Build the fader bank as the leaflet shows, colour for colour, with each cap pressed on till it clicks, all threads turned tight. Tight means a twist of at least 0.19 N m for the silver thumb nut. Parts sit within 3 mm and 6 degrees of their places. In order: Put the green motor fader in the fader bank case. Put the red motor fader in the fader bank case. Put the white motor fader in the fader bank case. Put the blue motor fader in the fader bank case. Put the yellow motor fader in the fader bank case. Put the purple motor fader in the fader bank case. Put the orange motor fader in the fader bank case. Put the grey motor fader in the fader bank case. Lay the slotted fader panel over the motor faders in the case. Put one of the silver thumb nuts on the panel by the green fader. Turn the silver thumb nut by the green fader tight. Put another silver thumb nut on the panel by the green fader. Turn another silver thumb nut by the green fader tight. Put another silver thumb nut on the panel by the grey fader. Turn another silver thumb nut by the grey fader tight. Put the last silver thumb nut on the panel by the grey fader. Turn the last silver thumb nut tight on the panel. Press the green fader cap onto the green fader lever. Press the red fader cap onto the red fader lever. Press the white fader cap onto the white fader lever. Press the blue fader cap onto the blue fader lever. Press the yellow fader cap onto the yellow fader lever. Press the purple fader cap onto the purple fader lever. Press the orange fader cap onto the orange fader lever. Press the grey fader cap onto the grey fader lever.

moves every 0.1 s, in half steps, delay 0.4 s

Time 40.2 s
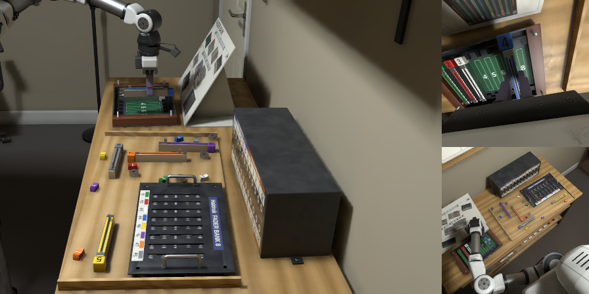C526 R448642638500600500516500401015e360562656

R495550515
R499542503
R500524500
hold
hold
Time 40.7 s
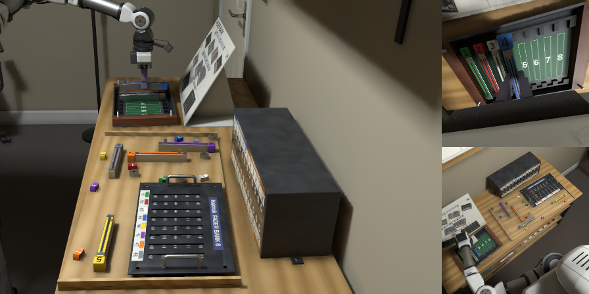C526 R442649657500600500517500402015e354568659

hold
R496508498
R495518499500498500500
R497522499
R499520498
R500520500
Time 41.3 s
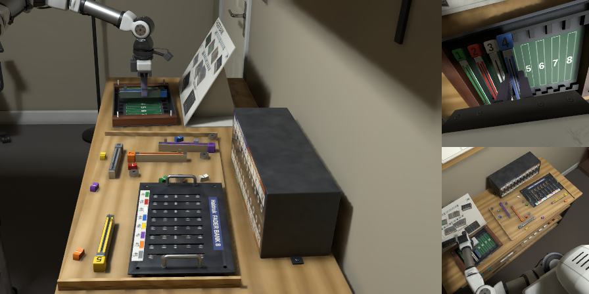C526 R442654657500600500517500401015e354569659

R500518500
R500512500
hold
hold
R500502500500500500510
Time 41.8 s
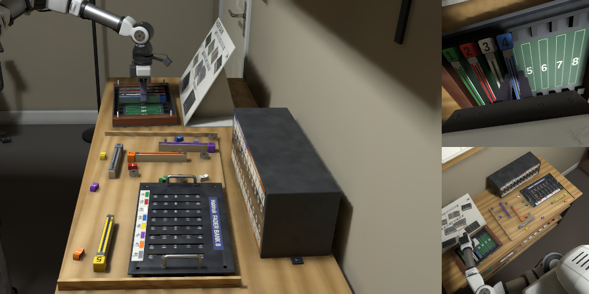C526 R441659657500600500518500402015e355572660

R500502500500500500507
hold
hold
R500488500
R500466500
R500440488500502500500
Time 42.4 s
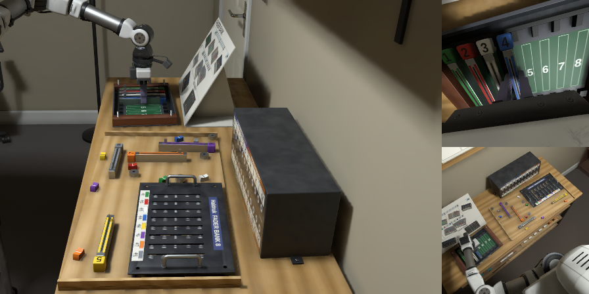C526 R441660657500600500518500402025e355573660

R501418467500508500500
R502428436500516500508
R505464402500524500500
R505492379498528501500
R506500373498530501500
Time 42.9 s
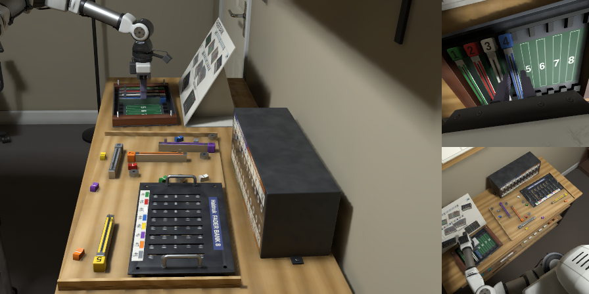C526 R441651655500600500517500401022e354566659

R505500374500532500500
R505500374500532500500
R505500374498530501500
R506500373498530501500
R506500373500530500500
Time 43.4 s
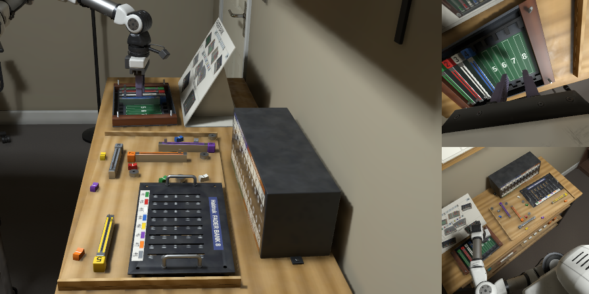C526 R442644626500600500492500400030e361560656

R505500374500530500500
R505500374500530500500
R505500374498530501500
R505500374497532499500
R505500374499532498500
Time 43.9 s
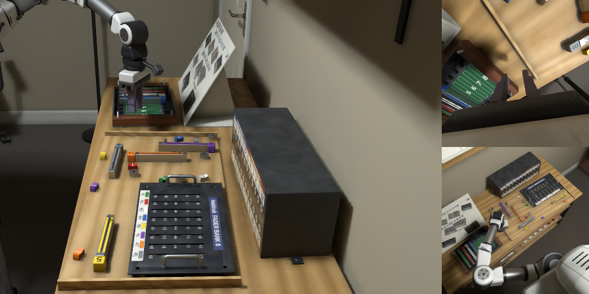C526 R444644591500600501464500407030e381559648

R506500373500530500500e587516423
R506500373500530500500
R506500373498530501500
R505500374497530499500
R505500374499530498500
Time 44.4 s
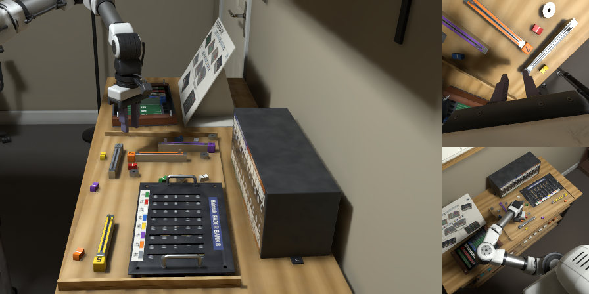C526 R445644557500600500438500422030e405562631

R505500374500530500500
R505500374500532500500
R505500374499532498500
R506500373499530498500
R506500373499530498500
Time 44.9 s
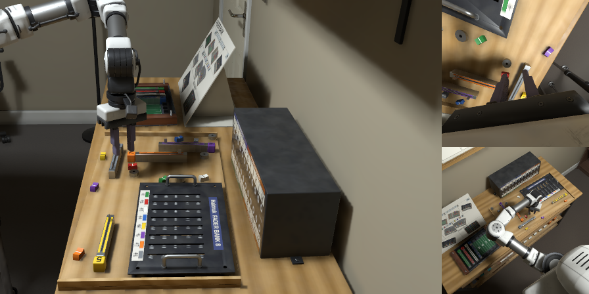C526 R447644522500600500418500442030e423566604

R505500374498530501500
R505498374498530501500
R506498376499530498500
R506500380499530498500
R506508404499524498500
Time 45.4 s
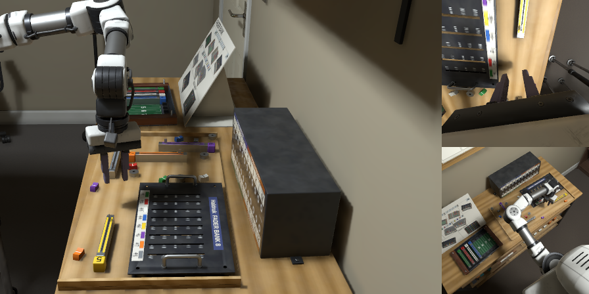C526 R448644487500600501405500469030e431571571

R504522444499514498500
R505524476
hold
hold
R501500502
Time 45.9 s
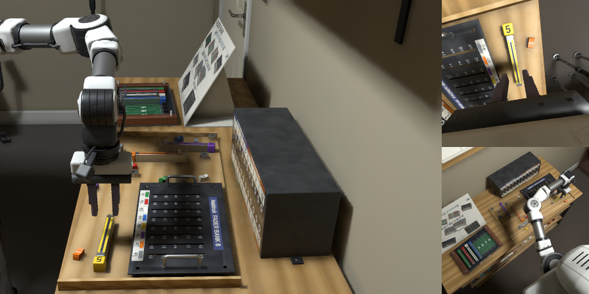C526 R449645457500600501400500494030e427577543

hold
R498510501
R497526502
R497538502
R498540501
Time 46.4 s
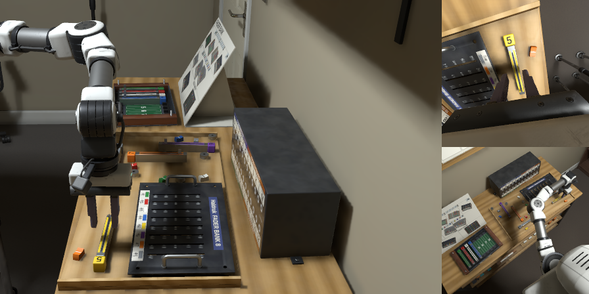C526 R449647455500600500400500494030e427578543

R500538500
R500536500
R500526500
R500512500
hold
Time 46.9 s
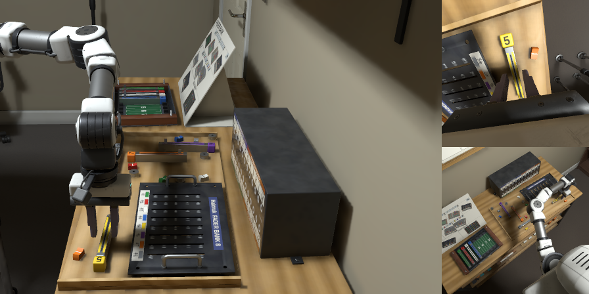C526 R449655456500600500400500494030e427583542

hold
R500500500500500500470
hold
hold
hold
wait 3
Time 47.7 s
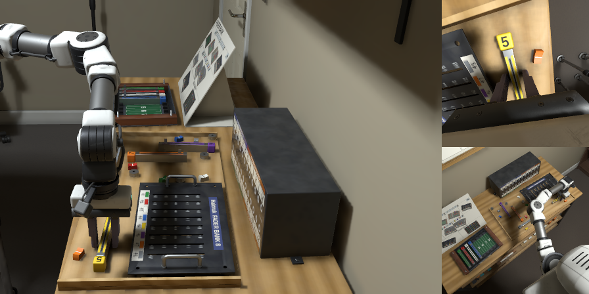C526 R449660456500600500400500494030e427584542

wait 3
R500478500
R499452503
R499424514498496501500
R499412533498492501500
R498436571500482500500
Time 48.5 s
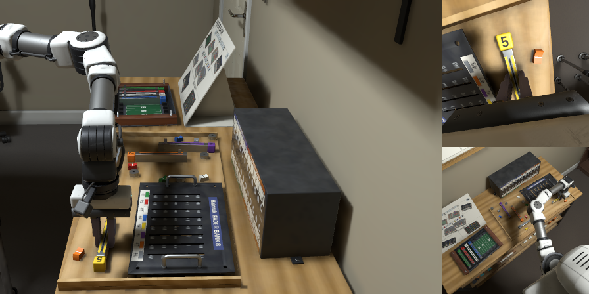C526 R449660456500600500400500494015e427583542

R496474604501474502500
R498496622501470502500
R497500625501470502500
R496500623501470502500
R496500623501468502500
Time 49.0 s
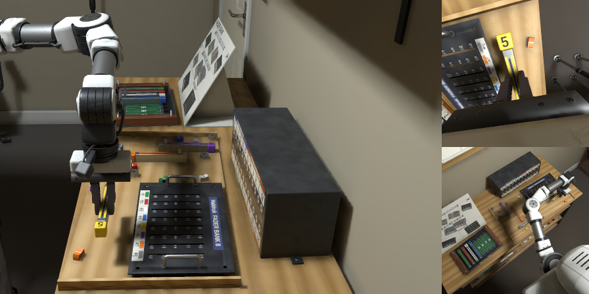C526 R448642467501600499401501485015e430572559

R496502623501468502500
R496502623501468502500
R496500623500468500500
R496500623500470500500
R496500623501470502500
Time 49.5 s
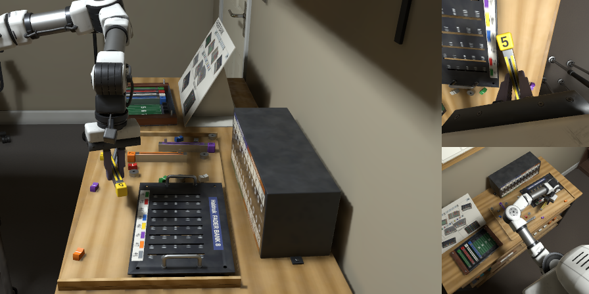C526 R447642500500600499410500457015e427567591

R495500621501470502500
R495500621501468502500
R496500623503468501500
R498500622503470501500
R497500620500470500500
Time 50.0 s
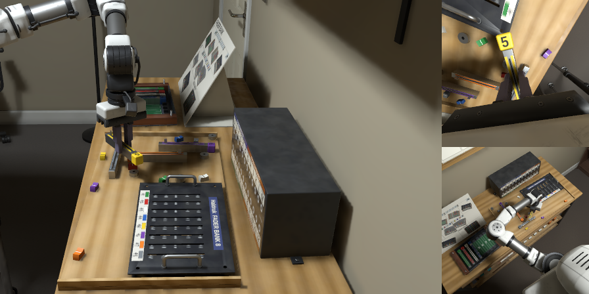C526 R446642534500600499426500433015e414562620

R495500621500470500500
R495500621500470500500
R497500620501470502500
R498500622501468502500e421504544
R496500623500468500500
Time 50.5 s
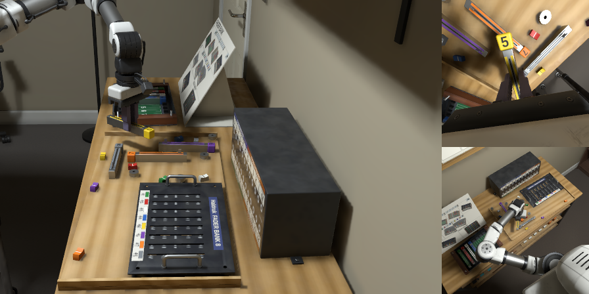C526 R445642568500600499449500414015e392560641

R496500623502470499500
R497500620502470499500
R497500620500470500500
R495500621501470502500
R495500621501470502500
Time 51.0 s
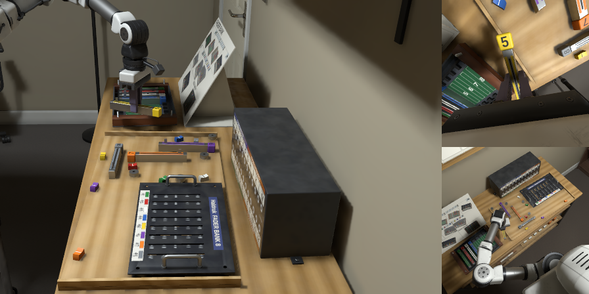C526 R444642601500600499476499403015e370560653

R497500618502470499500
R498506608502472499500
R496524576500480500500
R498544543500490500500
R501550518502496499500
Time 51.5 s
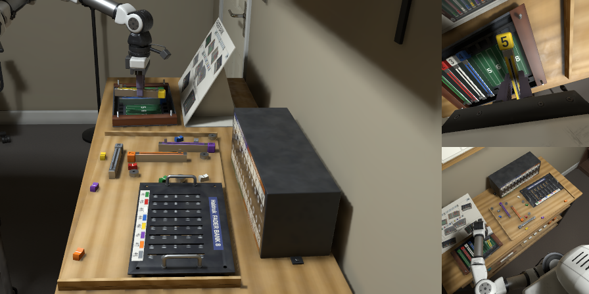C526 R443642635500600499505499400015e357562657

R502542503
R500524500
hold
hold
hold
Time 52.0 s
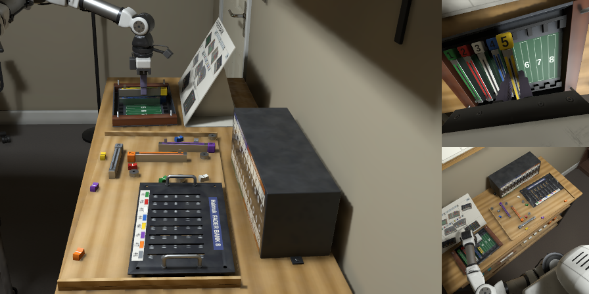C526 R443651649500600500518500402015e356568659

R499510498
R496520498
R497522499
R500520500
R502520499
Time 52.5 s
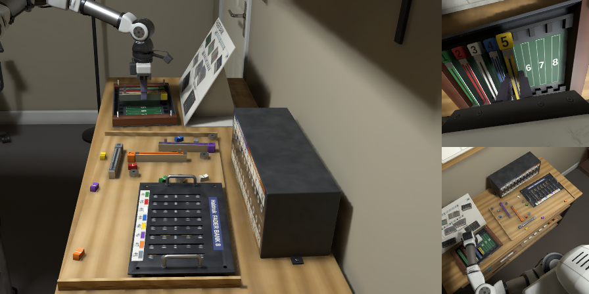C526 R442654649500600500518500402015e356568659

R500518500
R500512500
hold
hold
R500502500500500500510
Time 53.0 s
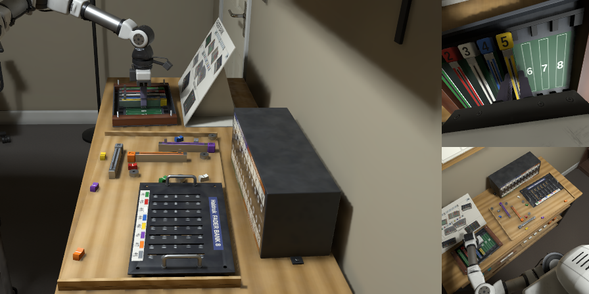C526 R442660649500600500518500402015e357571659

R500502500500500500507
hold
hold
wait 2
R500494500
R500476500
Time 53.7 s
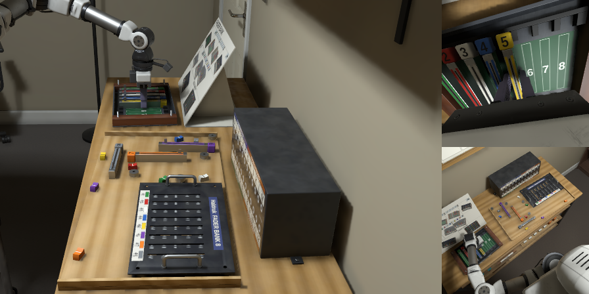C526 R442661649500600500518500402022e357572659

R501454497
R509430481500502500500
R521418460500502500508
R536444428500504500500
R549480399
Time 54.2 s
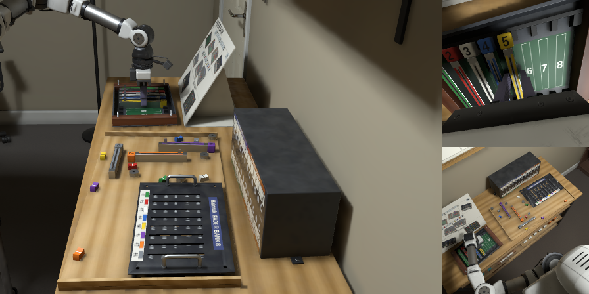C526 R442656649500600500518500402022e356569659

R557498388501504502500
R557500388500506500500
R557500388500506500500
R557500388500506500500
R557500388
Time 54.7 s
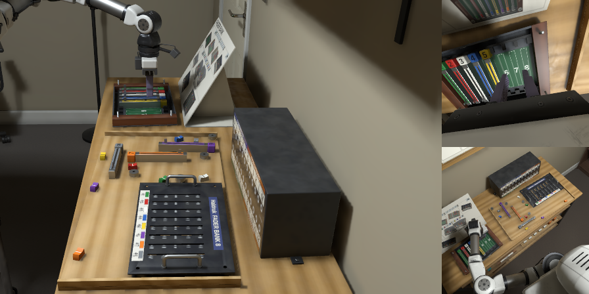C526 R453644628500600500514500401030e369562654

R554500387499504498500
R555500389499506498500
R555500389500506500500
R553500390500506500500
R549502399
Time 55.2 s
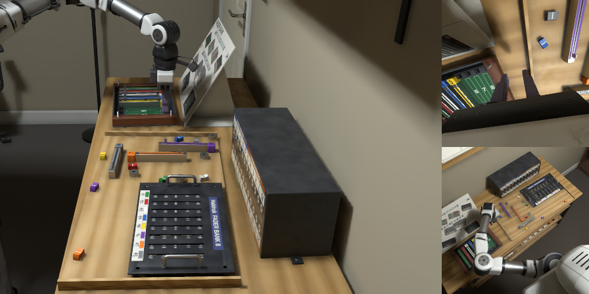C526 R468644597500600500510500400030e393563642

R536514430499502498500
R518526464499502498500
R506520490
R502506499
R501500502500500500500
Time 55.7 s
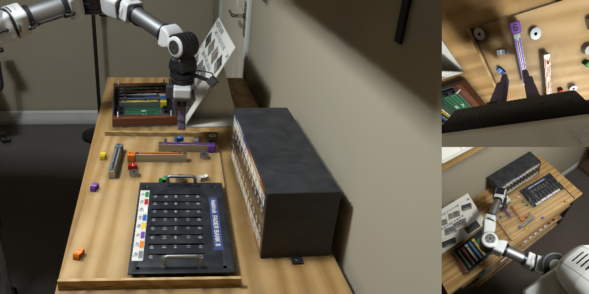C526 R481645570500600500505500400030e412567625

R500500500
R500504500
R500516500
R500530500
R500538500
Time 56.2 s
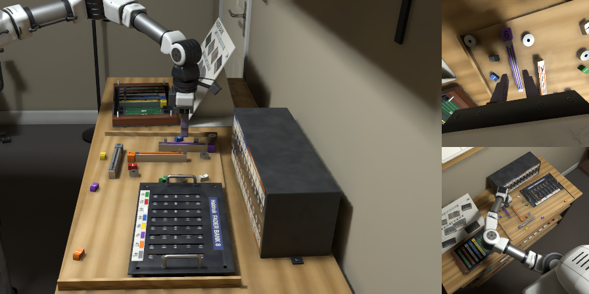C526 R482648568500600500505500400030e413569624

R500540500
R500536500
R500530500
R500518500
hold
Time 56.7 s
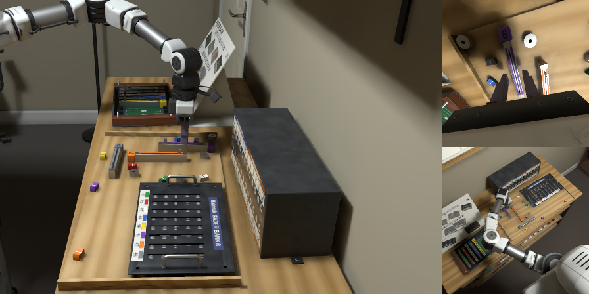C526 R482655568500600500505500400030e414573623

hold
R500500500500500500470
hold
hold
hold
hold
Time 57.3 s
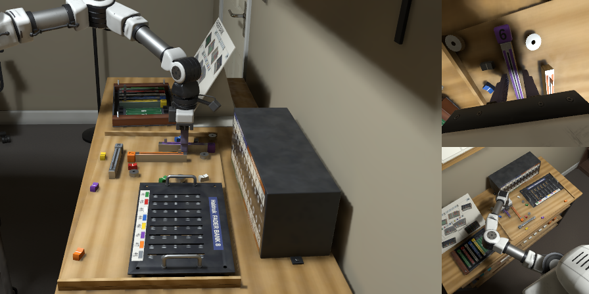C526 R482660568500600500505500400030e415575623

hold
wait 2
R500480500
R498454501
R493426511
R484416528
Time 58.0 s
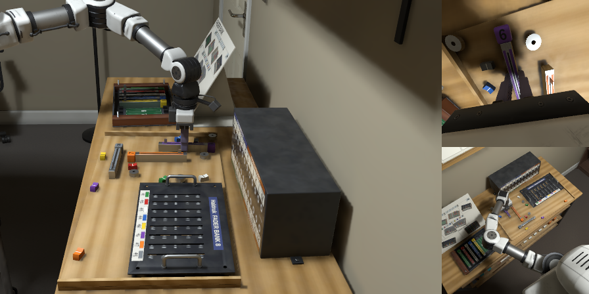C526 R482660568500600500505500400015e415575623

R468440560500496500500
R451474589500494500500
R443492601498494501500e424490572
R442498602499496503500e421494567
R440500603501496502500e419492559
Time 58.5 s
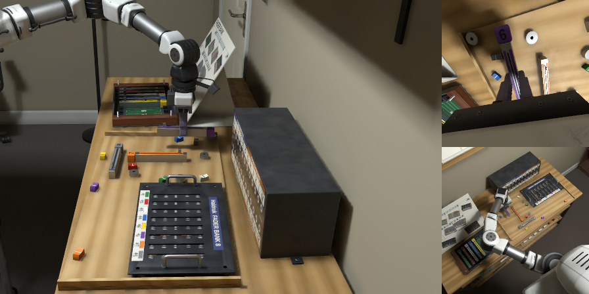C526 R480644573500600500505500400015e408565629

R443500603500494500500
R443500603500494500500
R443500603501494502500
R443500603501494502500
R443500603
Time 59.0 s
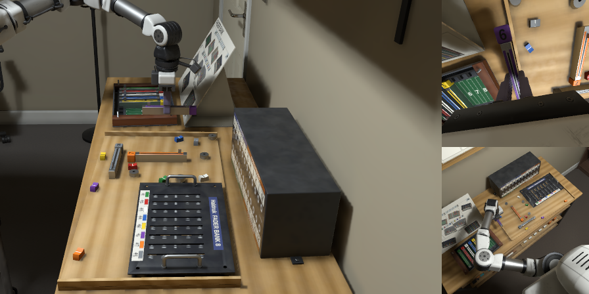C526 R464642601500600500510500401015e385562647

R444500598500496500500
R448506589500494500500
R463526564
R481544534
R494548513
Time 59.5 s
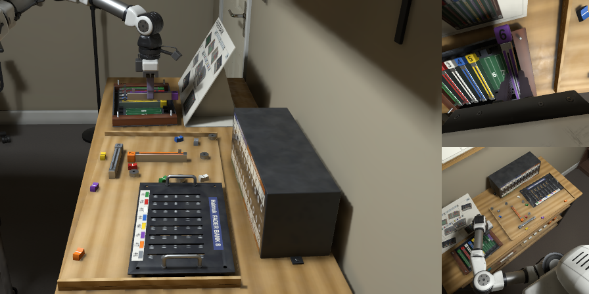C526 R448642629500600500515500401015e362561656

R498542504
R500524500
hold
hold
hold
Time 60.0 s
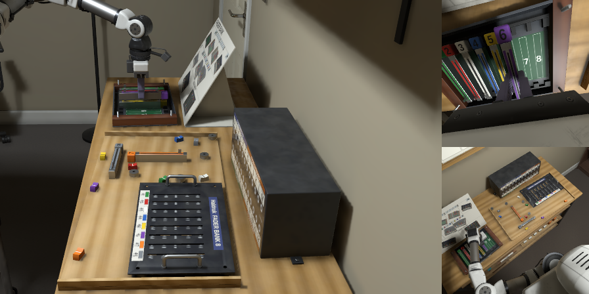C526 R442651641500600500517500401015e357566658

R499508498500498500500
R499518498
R499522498
R500522500
R501520502
R500516500
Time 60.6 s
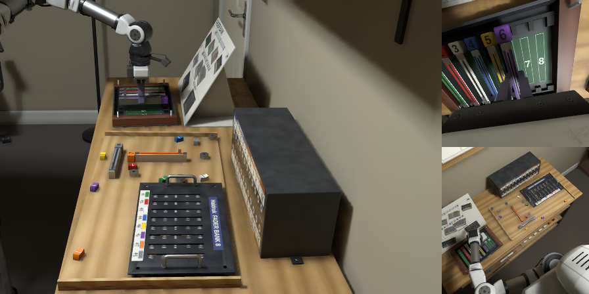C526 R441655641500600500518500402015e357568658

R500510500
R500504500
hold
hold
R500500500500500500510
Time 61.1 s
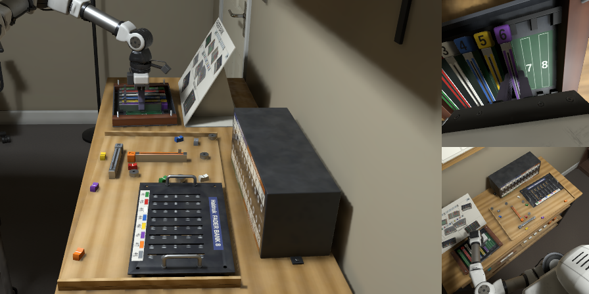C526 R441660641500600500518500402015e358570659

R500500500500500500507
hold
hold
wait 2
R500490500
R500472500
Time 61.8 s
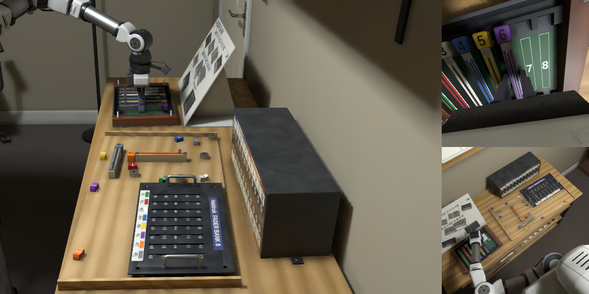C526 R442660641500600500518500402022e358570659

R500446493
R503422482
R512428453500500500508
R522458420500502500500
R529486395498504501500
R529498388498504501500
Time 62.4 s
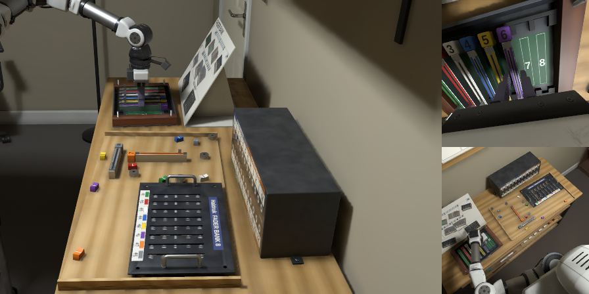C526 R442652640500600500518500402022e357564658

R529500388500504500500
R529498388500504500500
R529500388500504500500
R528500390500504500500
R528500390500504500500
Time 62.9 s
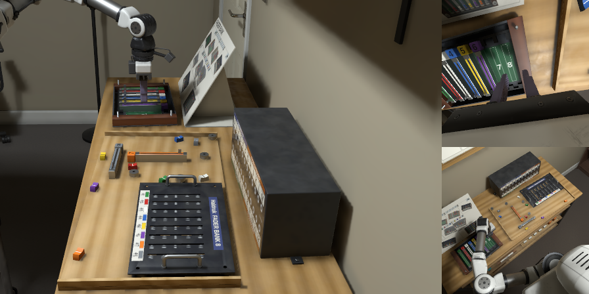C526 R448644615500600500515500401030e371560652

R529500388e578510452
R529500388500504500500
R529500388
R527500391499504498500
R527500396
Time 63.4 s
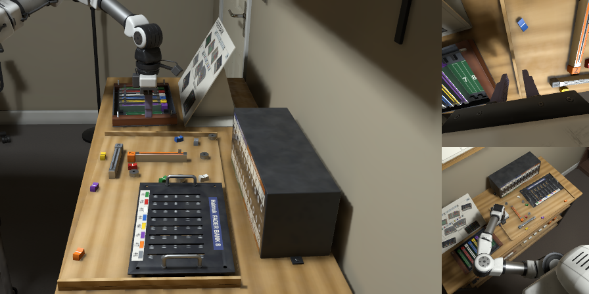C526 R456643585500600500512500401030e393560641

R521508418500502500500
R512522453500502500500
R504524484
R501512497
hold
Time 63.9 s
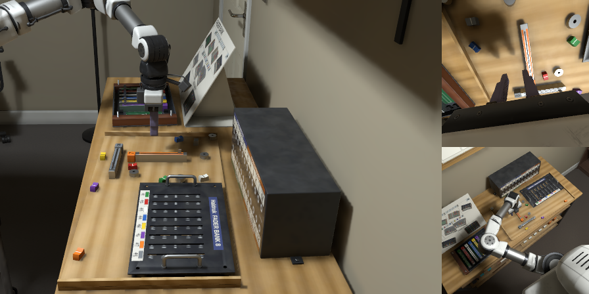C526 R463644555500600500509500400030e411563624

R500500500
hold
R500510500
R498526501
R497536499
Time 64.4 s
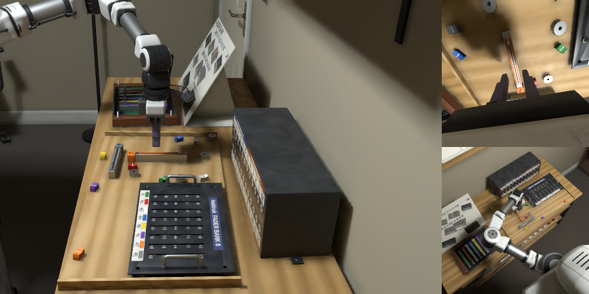C526 R464647551500600500508500400030e413564622

R497540499
R500538500
R500534500
R500524500
R500512500
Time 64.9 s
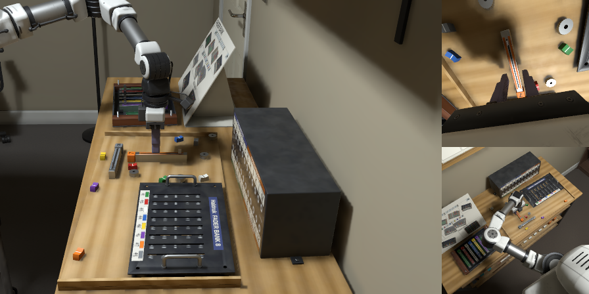C526 R464654551500600500508500400030e414568622

hold
hold
R500500500500502500470
hold
hold
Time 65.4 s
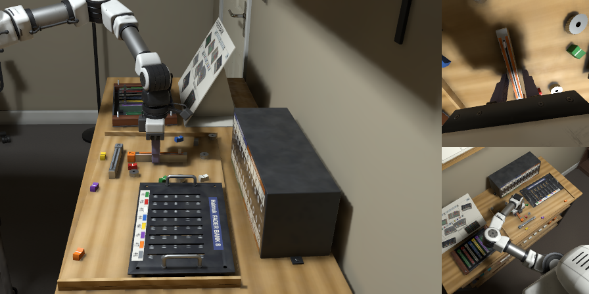C526 R464660551500600500508500400030e415571621

hold
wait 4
R500478500
R499452503
R499426510500510500500
R496414521500524500500
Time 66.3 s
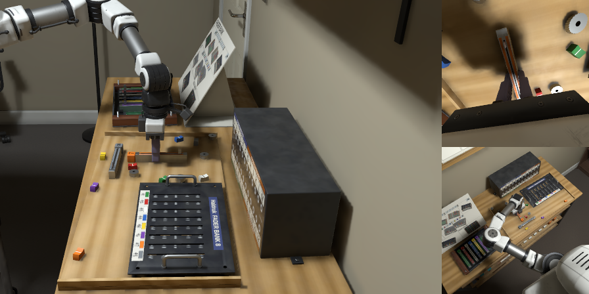C526 R464660551500600500507500400015e415571621

R490440543498546501500
R485476562498564501500
R483496570500572500500
R483500570500574500500
R485500569500576500500
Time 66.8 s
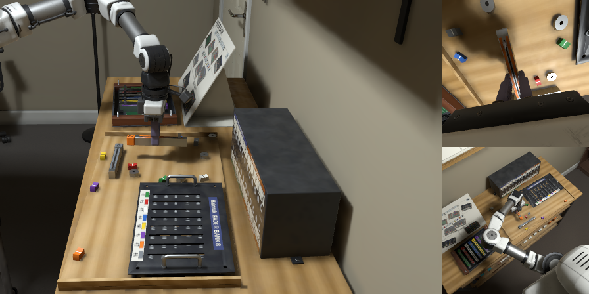C526 R463644555500600500494500400015e409562626

R485502569500576500500
R483502570501576502500
R483500570501576502500
R483500570500576500500
R483500570500576500500
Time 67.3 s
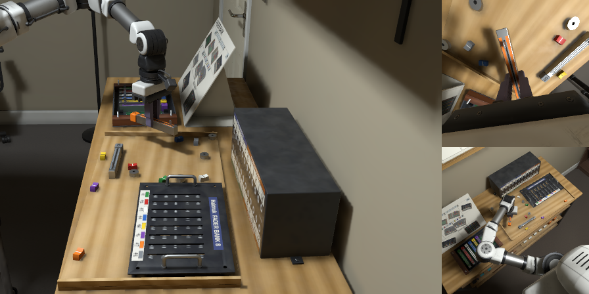C526 R459642574501600500432500427015e397565640

R483500570500576500500
R486500571500574500500
R486500571500574500500
R483500570500576500500
R483500570501576502500
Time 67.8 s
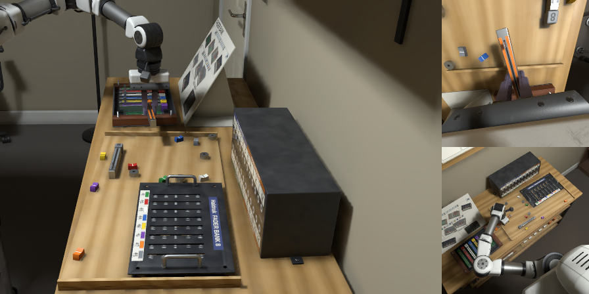C526 R454643593500600500400500490015e383568650

R483500570501576502500
R485500569498576501500
R485498569500576500500
R485498569500576500500
R486504566500572500500
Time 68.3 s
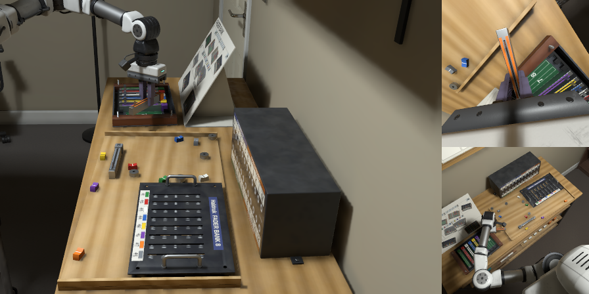C526 R450643613500600500418500558015e370572656

R487524549500552500500
R491546528500530500500
R497550511500514500500
R500544504
R502524499
